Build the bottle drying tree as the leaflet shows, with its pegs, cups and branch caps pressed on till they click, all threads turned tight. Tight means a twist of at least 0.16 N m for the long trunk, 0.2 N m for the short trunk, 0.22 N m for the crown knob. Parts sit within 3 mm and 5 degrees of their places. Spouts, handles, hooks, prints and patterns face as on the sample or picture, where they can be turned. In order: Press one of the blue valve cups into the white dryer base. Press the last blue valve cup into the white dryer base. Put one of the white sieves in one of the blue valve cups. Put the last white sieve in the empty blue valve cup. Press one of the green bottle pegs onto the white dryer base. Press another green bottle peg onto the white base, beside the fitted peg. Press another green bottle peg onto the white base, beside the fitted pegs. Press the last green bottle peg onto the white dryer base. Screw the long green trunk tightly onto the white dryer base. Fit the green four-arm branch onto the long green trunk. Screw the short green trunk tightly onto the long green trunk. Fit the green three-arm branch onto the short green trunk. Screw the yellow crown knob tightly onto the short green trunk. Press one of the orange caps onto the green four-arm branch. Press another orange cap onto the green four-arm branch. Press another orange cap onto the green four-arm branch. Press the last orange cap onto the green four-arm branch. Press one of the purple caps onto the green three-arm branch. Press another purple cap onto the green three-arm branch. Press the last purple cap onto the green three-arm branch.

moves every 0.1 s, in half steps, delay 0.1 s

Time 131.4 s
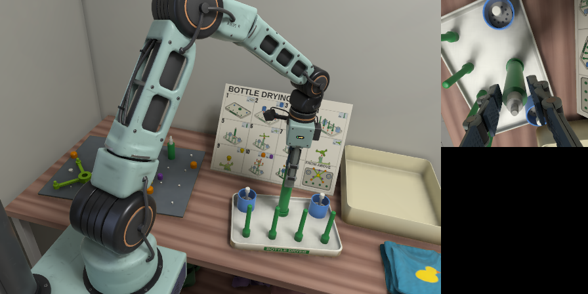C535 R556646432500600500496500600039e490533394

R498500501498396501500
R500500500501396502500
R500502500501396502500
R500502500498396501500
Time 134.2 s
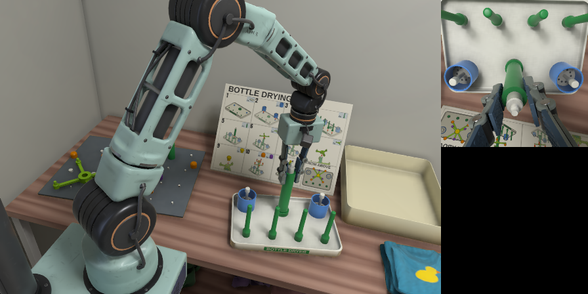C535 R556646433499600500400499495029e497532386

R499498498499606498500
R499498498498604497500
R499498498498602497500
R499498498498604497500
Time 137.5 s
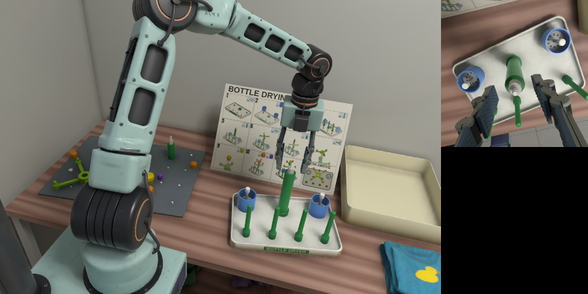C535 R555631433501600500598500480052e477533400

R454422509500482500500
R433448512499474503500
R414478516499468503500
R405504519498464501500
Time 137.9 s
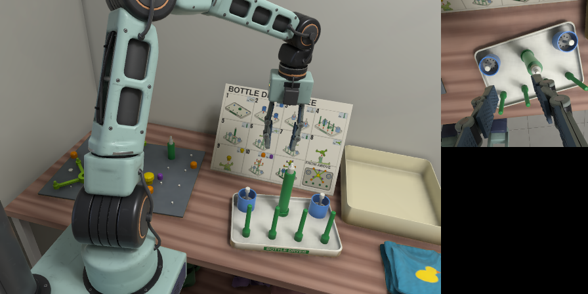C535 R540619435500600500600500498052e469526389

R405522519500462500500
R405532519500462500500
R405532517499464503500
R404532518499464503500
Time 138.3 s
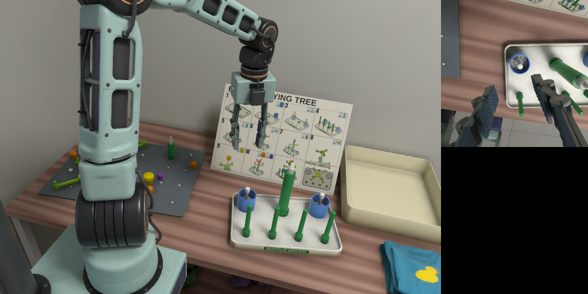C535 R519625439501600500596499526052e463522379

R405534519500464500500
R406532518500464500500
R404532518499462503500
R404534518499464503500
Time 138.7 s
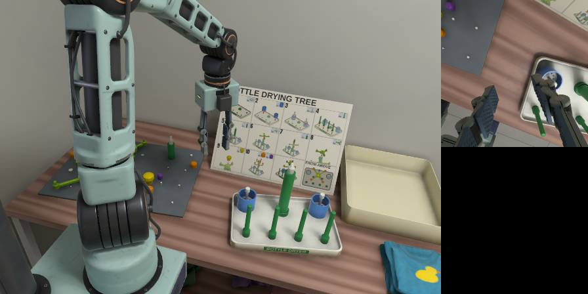C535 R498632443501600500585499553052e460521375

R406534518501464502500
R404534518501462502500
R404532518500464500500
R405532519500464500500
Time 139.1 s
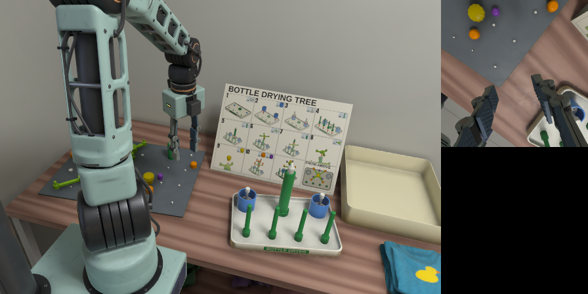C535 R477640447501600500567499574052e456522377

R406532518499464503500
R405534517499464503500e465510523
R405534519501464502500
R405532519501464502500
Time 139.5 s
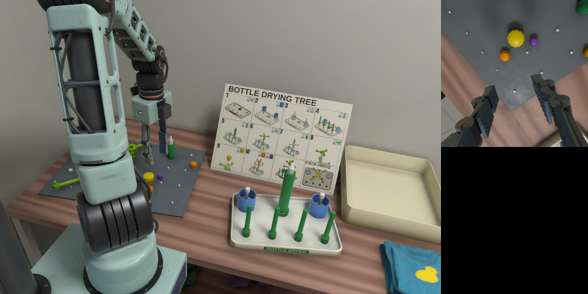C535 R456647451501600500544500590052e449524382

R406532518501462502500
R406534518500462500500
R404534518500464500500
R404534518501464502500
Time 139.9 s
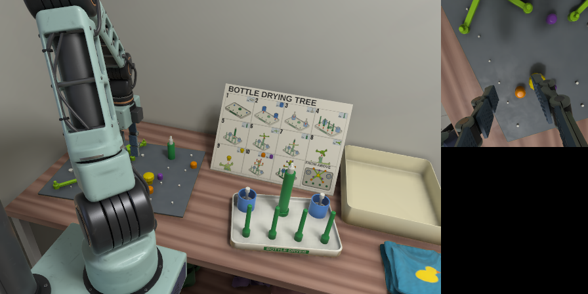C535 R435655455501600500517500599052e440528388

R405532519501464502500
R406532518501464502500
R408532517501464502500
R419530516501468502500
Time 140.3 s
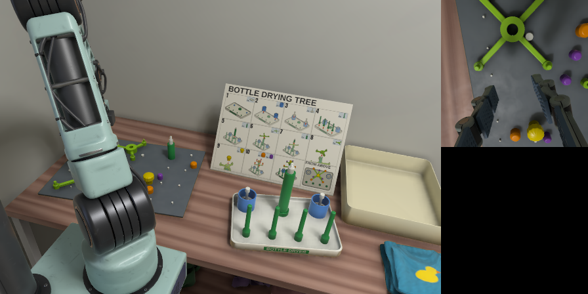C535 R413662459501600500489500599052e431535395

R431530513501474502500
R446528511501480502500
R463524508500486500500
R481512504500492500500
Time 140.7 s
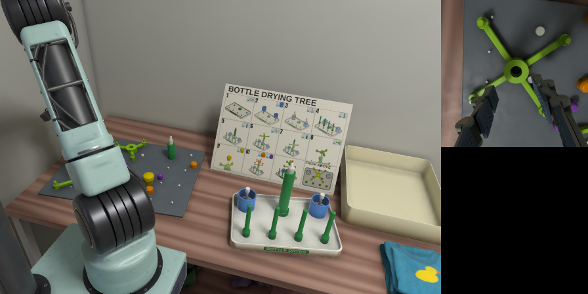C535 R401668461501600500473500596052e425541400

R494504501
hold
hold
R497514499501500502500
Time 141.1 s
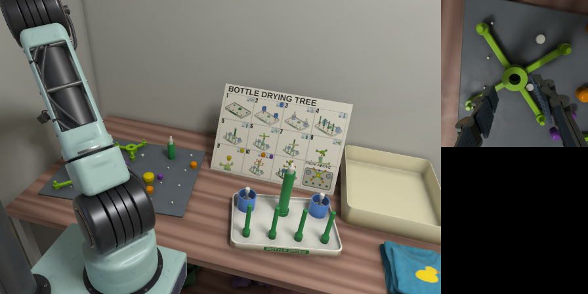C535 R400668461501600500472500596052e424541400

R496528500
R497534502
R498530501
R500518500
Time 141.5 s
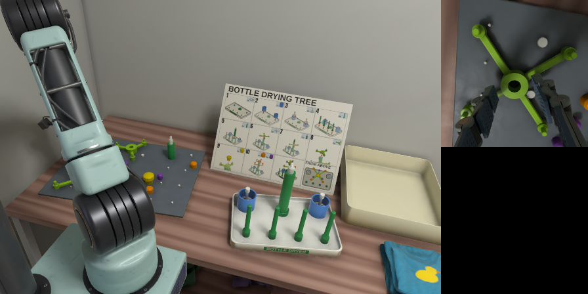C535 R399675461500600500472500596052e423544403

hold
R500500500
hold
R500500500498500501460
R500500500498500501460
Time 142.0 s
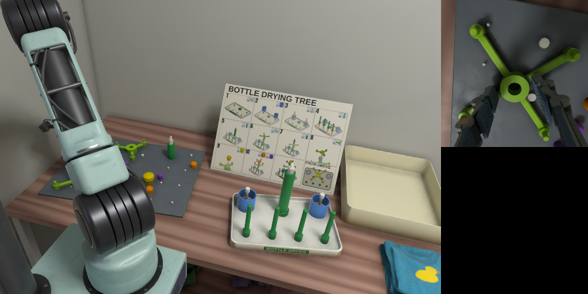C535 R399676461500600500472500596049e423545403

R500500500500500500460
R499500498500500500460
R500500500
hold
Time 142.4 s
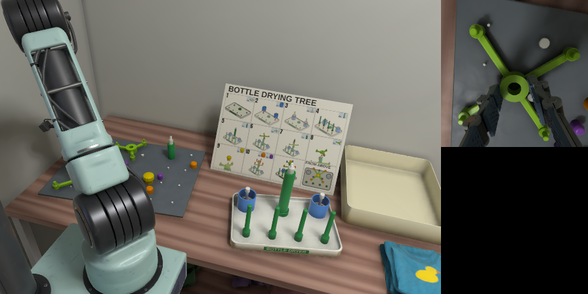C535 R399676461499600500472500596039e423545403

R500498500
R500484500
R504472500
R523470496
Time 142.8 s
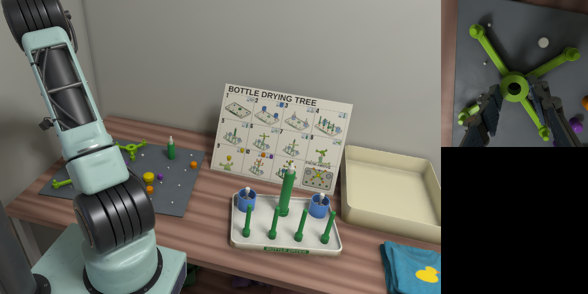C535 R400672462499600500472500596039e424543402

R548476490499498498500
R572474488
R587470486500498500500
R596466485
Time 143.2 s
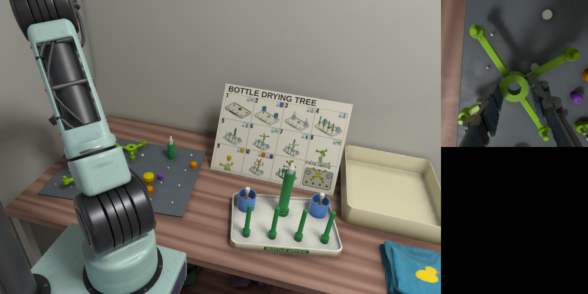C535 R414667459500600501471499596039e432536398

R598466484499496498500
R598466484
R601464482497498499500
R601464482498498501500
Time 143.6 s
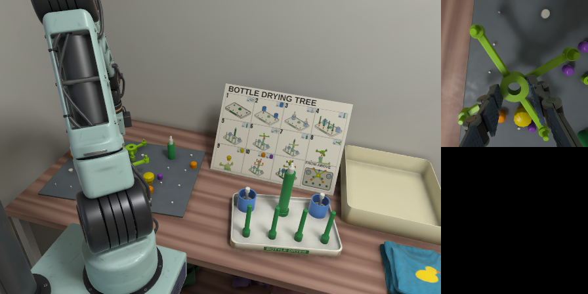C535 R436659455500600500468500595039e444529392

R598466484500496500500
R599466483499496498500
R599466483
R598466484499498498500
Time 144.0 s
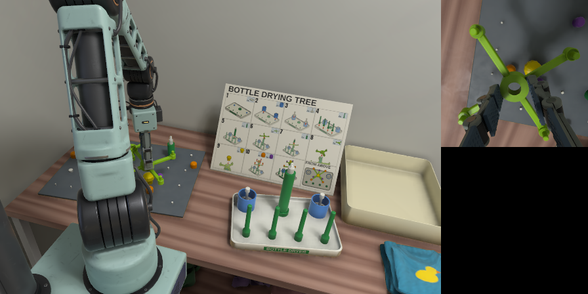C535 R458651452499600501466499594039e454524385

R599466483499496498500
R598466484
R599466486499498498500
R600466485
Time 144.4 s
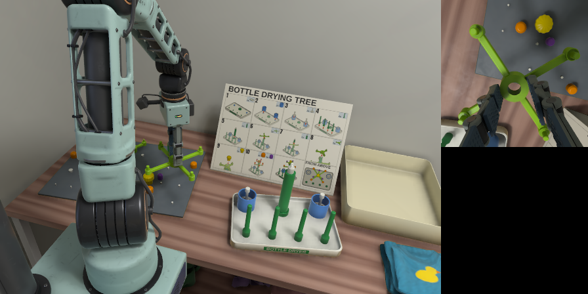C535 R481643448500600500464500593039e461522380

R598466484500496500500
R598464484
R600464485499498498500
R600466485499498498500
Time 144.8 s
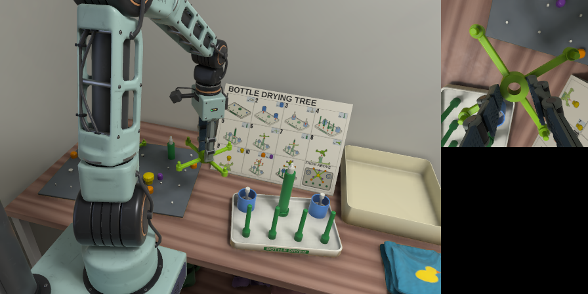C535 R503635445499600500462499592039e466522378

R599468483499496498500
R599466483
R600466485499498498500
R599466486500498500500e522512526
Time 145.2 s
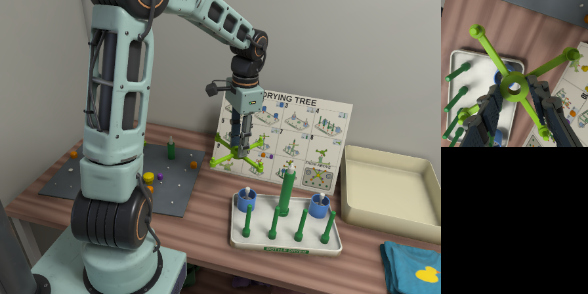C535 R525628441500600500460500592039e471523381

R599466486500496500500
R598472484
R599482483499498498500
R591494485501498497500
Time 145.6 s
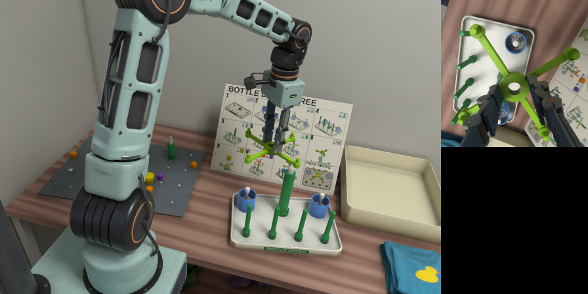C535 R547622438499600500458500591039e479527389

R576504487501498497500
R559510490499498498500
R543512493
R521508497
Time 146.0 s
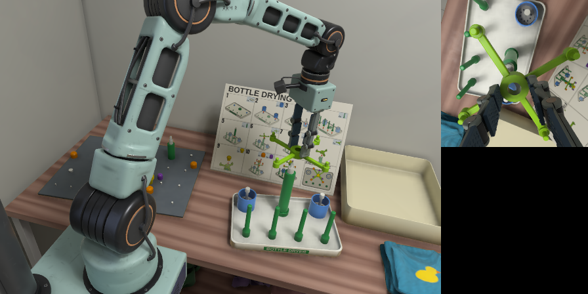C535 R561624435500600500456500590039e488532393

R506502499
R500500500
hold
R497502499
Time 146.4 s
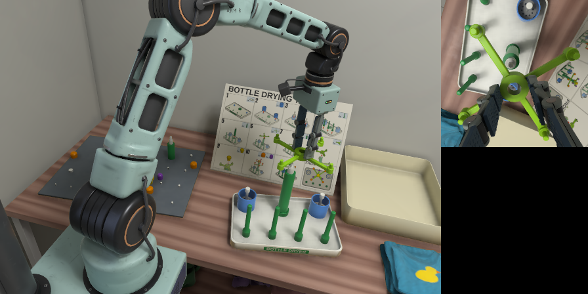C535 R562624435500600500456500590039e488532394

R483504491
R471506487503500501500
R472508489
R481510491
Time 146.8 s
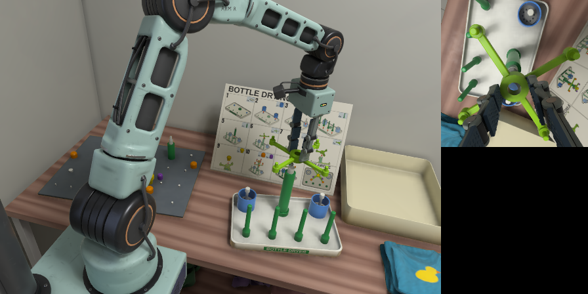C535 R557625433500600501456499590039e485530390

R491520496
R496530498
R500530500
R502520499
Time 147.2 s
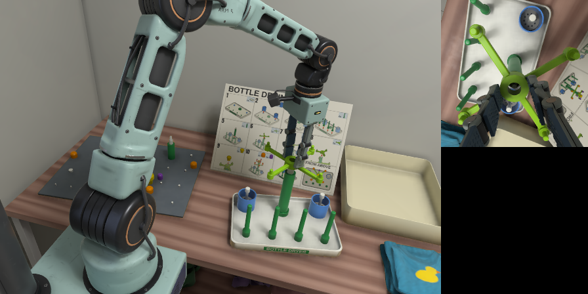C535 R556631433500600501456499590039e485530391

R500522500
R500524500
R500516500
hold
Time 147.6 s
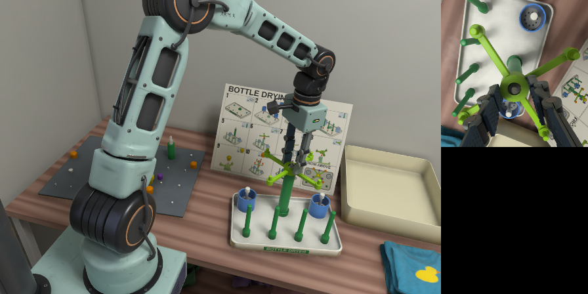C535 R556635433500600501457499590039e486531392

hold
R500500500500500500513
hold
hold
hold
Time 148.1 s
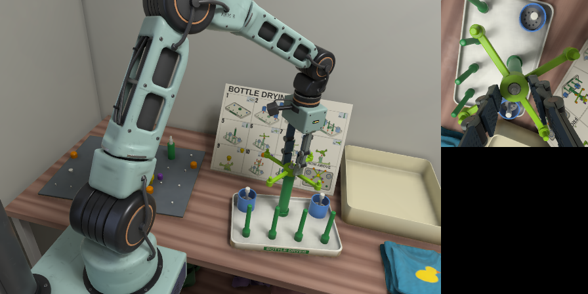C535 R556635433500600501457499590052e486531392

hold
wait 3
R497488502500498500500
R493464504499496498500
R480450514499490498500
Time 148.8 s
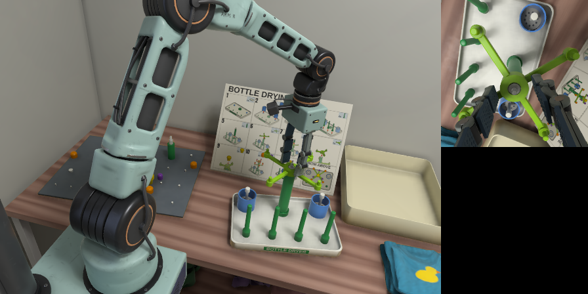C535 R556633433500600501456499590052e485530391

R461452528498482501500
R443464541498474501500
R432482550500468500500
R426496551500466500500
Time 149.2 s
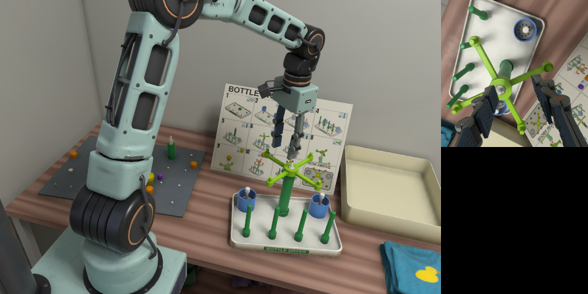C535 R546624440501600500442500581052e479527388

R423502555501464502500
R425506554501464502500
R427510553500464500500
R425516554500464500500
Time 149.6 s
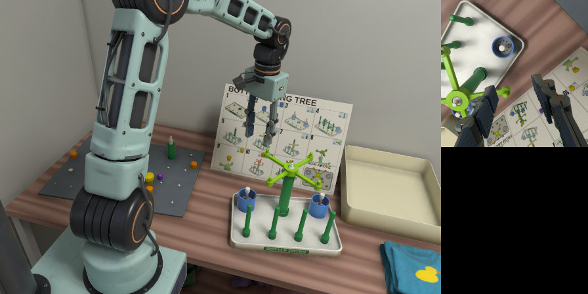C535 R529624451500600500422500563052e474527389

R422524553498464501500
R424532552499464503500
R427534553501466502500
R427532553503466501500
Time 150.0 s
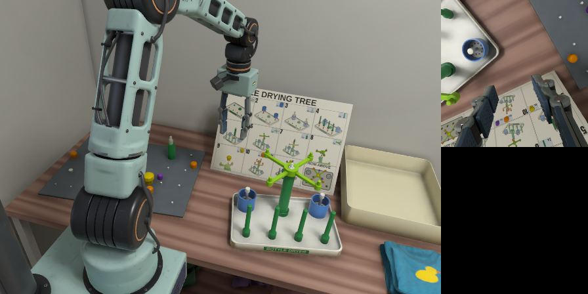C535 R512630463500600500408500539052e471529394

R424530552500464500500
R425532554500464500500
R425534554500464500500e477520537
R425532554501464502500
